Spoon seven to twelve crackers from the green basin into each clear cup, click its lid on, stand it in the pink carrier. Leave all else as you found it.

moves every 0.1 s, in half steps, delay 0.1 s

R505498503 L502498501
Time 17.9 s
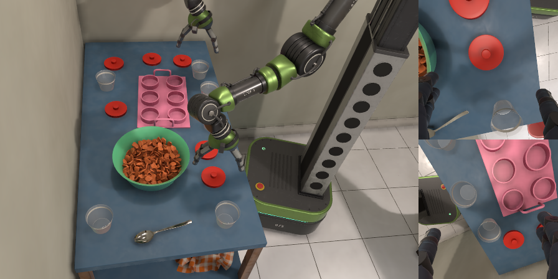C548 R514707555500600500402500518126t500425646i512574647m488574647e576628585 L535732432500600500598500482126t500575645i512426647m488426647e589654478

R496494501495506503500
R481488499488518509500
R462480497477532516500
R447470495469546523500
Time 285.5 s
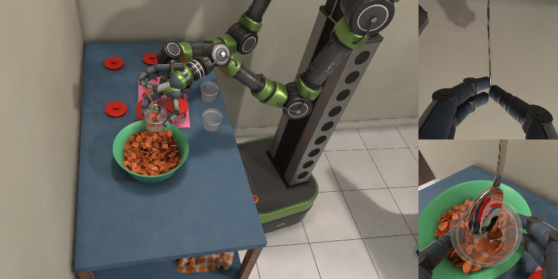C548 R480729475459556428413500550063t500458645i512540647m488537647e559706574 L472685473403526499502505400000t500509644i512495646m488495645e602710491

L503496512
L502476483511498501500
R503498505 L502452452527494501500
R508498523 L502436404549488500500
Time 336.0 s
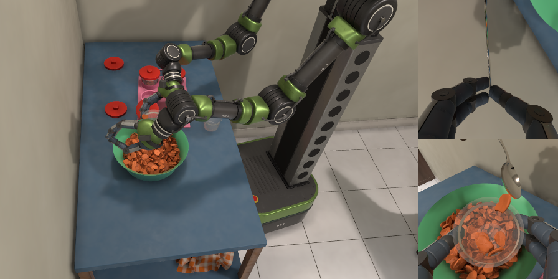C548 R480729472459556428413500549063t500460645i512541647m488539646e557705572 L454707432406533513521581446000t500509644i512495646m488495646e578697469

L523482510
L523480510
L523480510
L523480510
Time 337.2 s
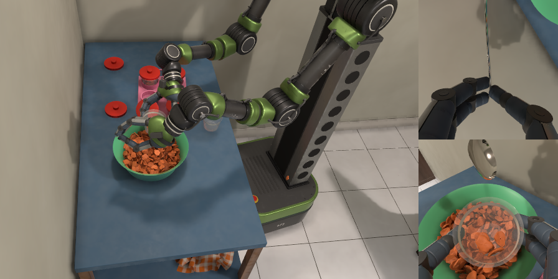C548 R480729472459556428413500549063t500460645i512541646m488539646e557705572 L462698425406533513521581446000t500509644i512495646m488495646e581698466

R502496549 L536526495502492506500
R503496574 L550544518504488509500
R502494588 L557552529504486509500
R504496594 L559554530505486511500
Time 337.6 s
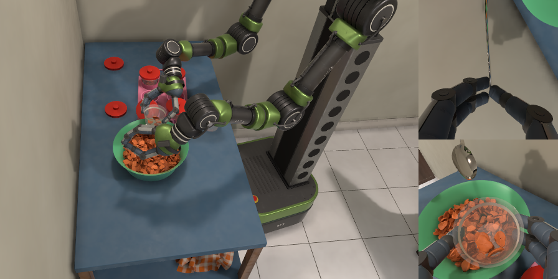C548 R480728479459556428413500549063t500460645i512541646m488539646e559707575 L467703423405530509521583448000t500509644i512495646m488495646e585701467

R501498593 L558556531507486511500
R501498582 L557558529507486511500
R501498568 L557558529506486509500
R501498543 L557554529504486509500
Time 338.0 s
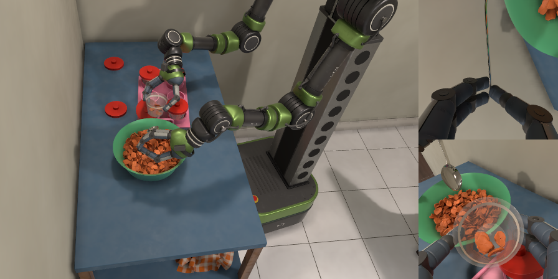C548 R480728494459556428413500549063t500460645i512541646m488539646e564709582 L477712428403524502520586452000t500509644i512495646m488495646e598708475

L550548526504488509500
L536532518
hold
hold
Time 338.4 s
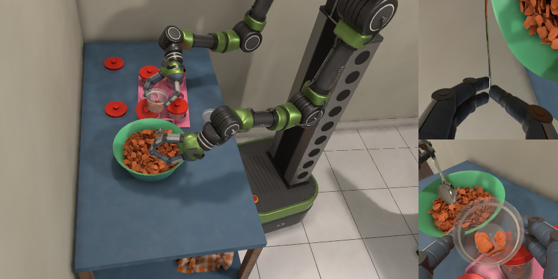C548 R480728498459556428413500549063t500460645i512541646m488539646e565710583 L484720431402519496519587455000t500509644i512495646m488495646e609711481

hold
hold
hold
L521488503494488500500
L543480505485474498500
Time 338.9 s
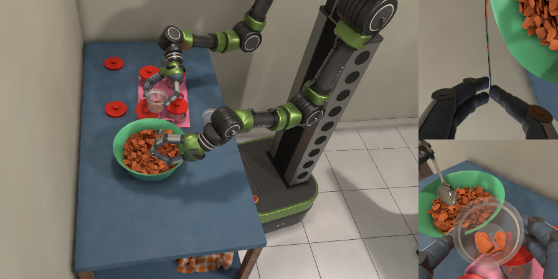C548 R480728498459556428413500549063t500460645i512541646m488539646e565710583 L484720431402519496519587455000t500509644i512495646m488495646e610711482

R502498501 L573466512472454497500
L592456520464440497500
L604448533456428499500
L606446543452424498500
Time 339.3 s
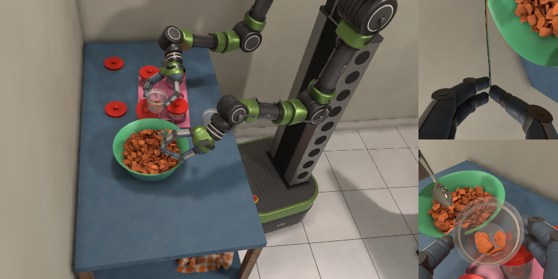C548 R480728498459556428413500549063t500460645i512541646m488539646e565710583 L494716432406520473531581450000t500509644i512495646m488495646e619713487

L599450555450420499500
L590462561453422502500
L583510557471432514500
L576566544490448525500
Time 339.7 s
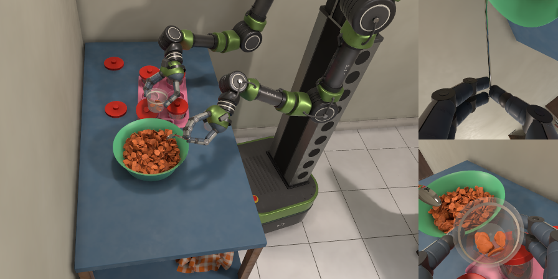C548 R480728498459556428413500549063t500460645i512541646m488539646e565710583 L511708440427509432556566449000t500509644i512495646m488495646e625713491

L561606528509468533500
L541618514516486531500
L512596513514496521500
L488572518506500509500
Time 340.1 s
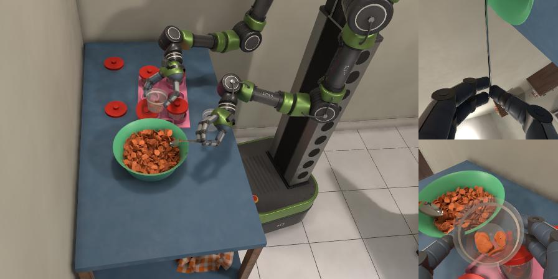C548 R480728498459556428413500549063t500460645i512541646m488539646e565710583 L522722445445498417555574462000t500509644i512495646m488495646e629713490

L469548525500500500500
L460538529498500494500
L457530532499500496500
L459528531502500499500
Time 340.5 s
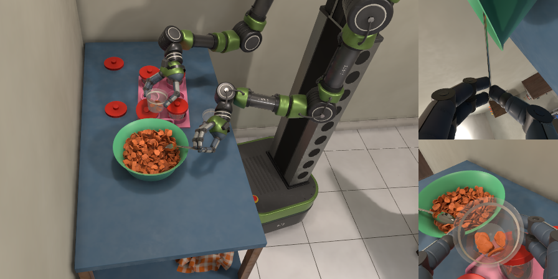C548 R480728498459556428413500549063t500460645i512541646m488539646e565710583 L518732449445497416553576463000t500509644i512495646m488496645e625713491

L457518534502502499500
L457506532m500522486
L467496525503500503500
L483494515509500510500i500525485
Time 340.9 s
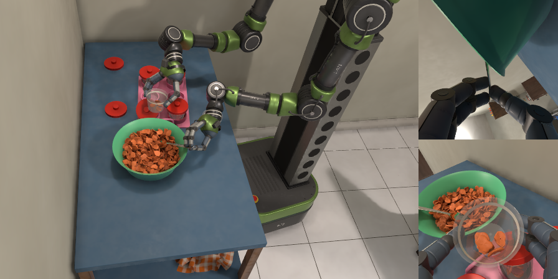C548 R480728498459556428413500549063t500460645i512541646m488539646e565710583 L511736454445498416553576463000t500509644i512494646m488496645e616713492

L501496502516500521500
L513500493520502528500
L519504487524500535500
L523506484527502540500
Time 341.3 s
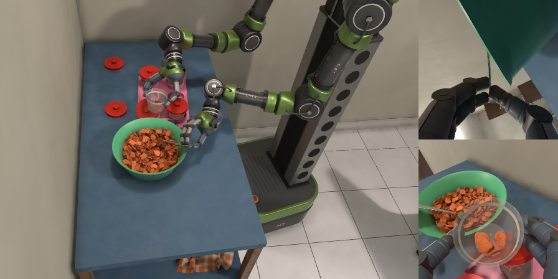C548 R480728498459556428413500549063t500460645i512541646m488539646e565710583 L509735455446499416546583469000t500509644i512495646m488495645e616713493

L522504480529506540500
L515496471527514534500
L503474450520530520500
L491454426510548508500
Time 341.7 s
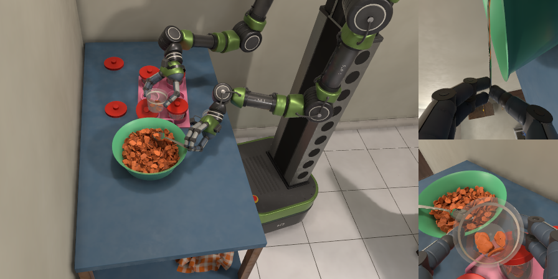C548 R480728498459556428413500549063t500460645i512541646m488539646e565710583 L512736452443499418525595482000t500509644i512495646m488495645e625713491

L476446415503562497500
L462452417502568491500
L447464425501572489500i500523486
L437476434503572487500
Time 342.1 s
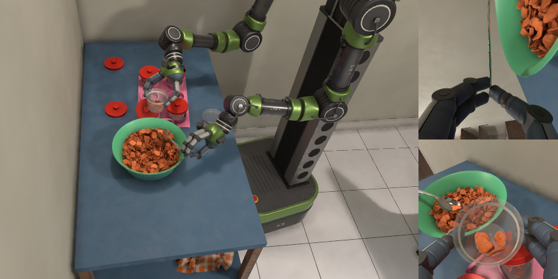C548 R480728498459556428413500549063t500460645i512541646m488539646e565710583 L508730439421503439519596481000t500509644i512495646m488495645e634713492

L430484446502572485500
L429488457502568485500
L437490471503560487500
L450494484501546489500
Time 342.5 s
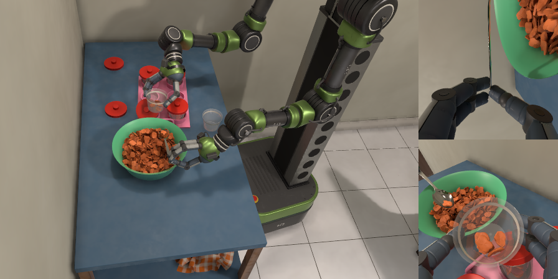C548 R480728498459556428413500549063t500460645i512541646m488539646e565710583 L496727430404511475518595476000t500509644i512495646m488495645e623713489

L472496495502530491500
L487498499501514496500
hold
hold
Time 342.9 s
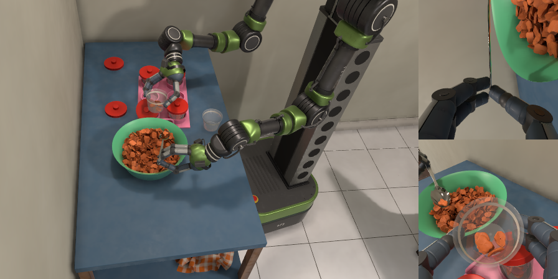C548 R480728498459556428413500549063t500460645i512541646m488539646e565710583 L490726428401517496517595473000t500509644i512495646m488495645e613712482

hold
L501498502
hold
L501494502
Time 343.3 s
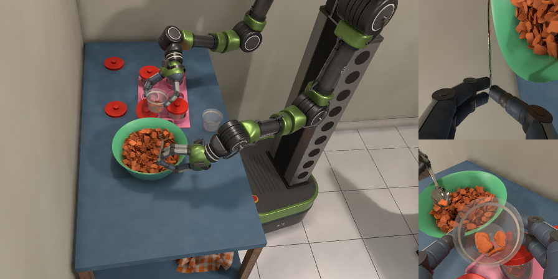C548 R480728498459556428413500549063t500460645i512541646m488539646e565710583 L490726428401517496517595473000t500509644i512495646m488495645e613712482

L494478500501500498500
R501498498 L482456494503500495500
R500500477 L468428490504498493500
R500502452 L460410488504498491500
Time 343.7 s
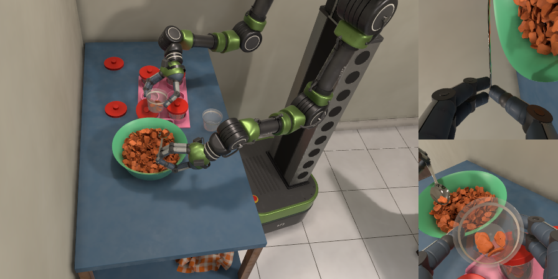C548 R480728498459556428413500549063t500460645i512541646m488539646e565710583 L488724427402518496518595474000t500509644i512495646m488495645e611712481

R499502424 L456400499501500489500
R497502410 L458402515497502490500
R498502414 L469422547490504492500
R500502430 L478442576479506497500
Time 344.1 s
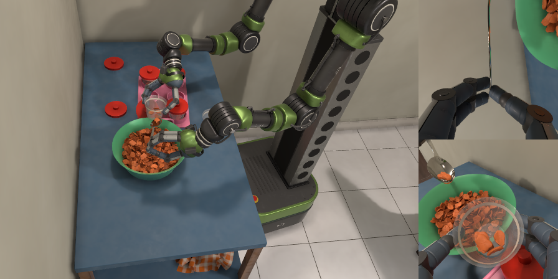C548 R479729487459556428413500549063t500460645i512541646m488539646e562708579 L481709426403523496524594475000t500509644i512495646m488495645e601708475

R502500458 L483456587463510499500
L483458585446514500500
L478456582432518501500
R502498499 L477456585424520501500
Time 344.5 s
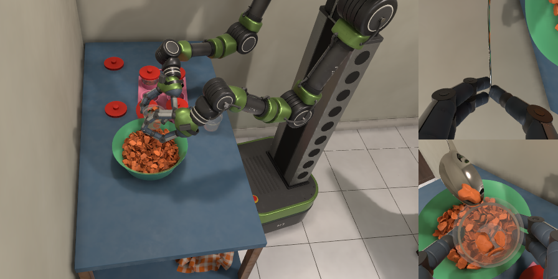C548 R479729478459556428413500549063t500460645i512541646m488539646e559706575 L477700439403525497524587457000t500509644i512495646m488495645e599708479

L478454590418522503500
L480450598416524501500
L485450607414524502500
L488456615416522501500
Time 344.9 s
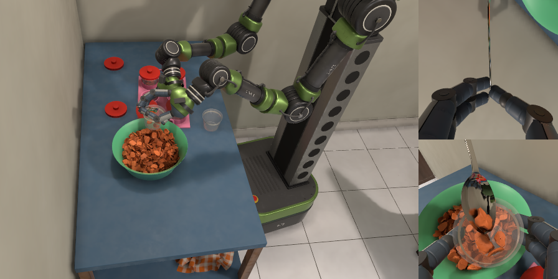C548 R479729478459556428413500549063t500460645i512541646m488539646e559706575 L473693453403524498516558420000t500509644i512495646m488495645e599709485

L492470614418522501500
L497480606424520501500
L500490587438516502500
L501496566455512501500
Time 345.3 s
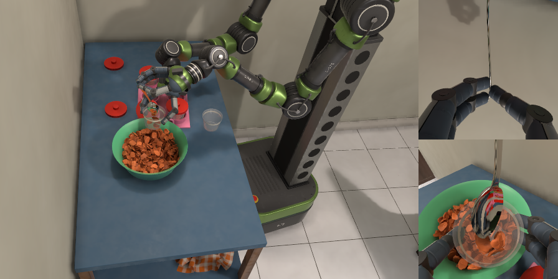C548 R479729478459556428413500549063t500460645i512541646m488539646e559706575 L471687472403524499505513401000t500509644i512495646m488495645e601710491

L502498539476508502500
L502496514
L502474483511498501500
R501498504 L503450450529492501500
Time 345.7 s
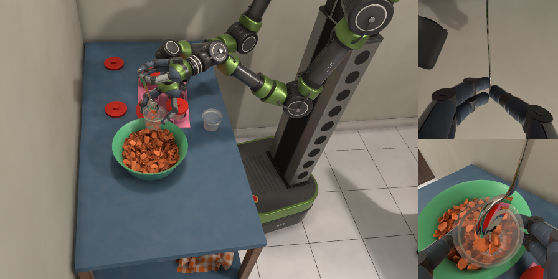C548 R479729478459556428413500549063t500460645i512541646m488539646e559706575 L470686481403523499499493400000t500509644i512495646m488495645e603710493

R501498518 L504436398551486499500
R501498537 L505444354566482499500
R502496557 L500492341565476502500
R504496569 L494544359551470505500
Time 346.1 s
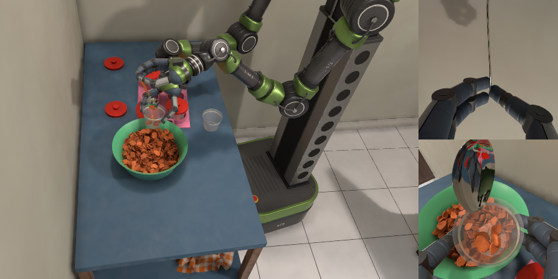C548 R479729480459556428413500549063t500460645i512541646m488539646e559707576 L471678467403523499505517402000t500509644i512495646m488495645e597709489

R503494576 L484592422529466507500
R503496576 L476610486508466506500
R503494567 L473616538491470504500
R502496555 L474610558482478503500
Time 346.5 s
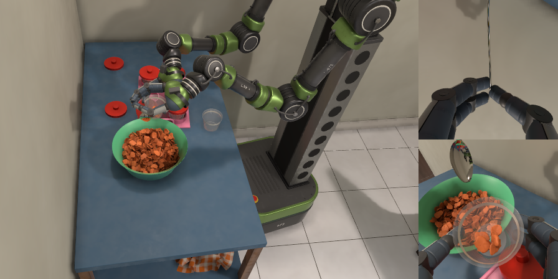C548 R479728492459556428413500549063t500460645i512541646m488539646e563709581 L468689449403521486521539410000t500509644i512495646m488495645e596708486

R501496535 L479598555480488501500
L486584541481496499500
L494556524487500497500
hold
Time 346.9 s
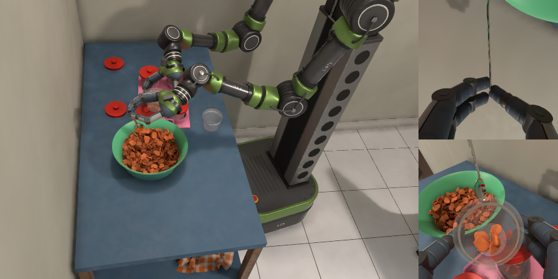C548 R479728499459556428413500549063t500460645i512541646m488539646e565710584 L464707457405518475530530409000t500509644i512495646m488495645e597709490

hold
hold
hold
hold
hold
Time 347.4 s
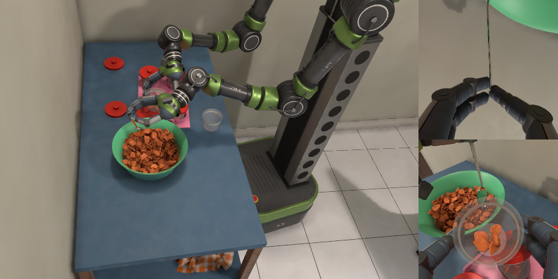C548 R479728499459556428413500549063t500460645i512541646m488539646e565710584 L464710459405518475530527408000t500509644i512495646m488495645e597709490

L502496499
hold
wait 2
L503520497
L506542490
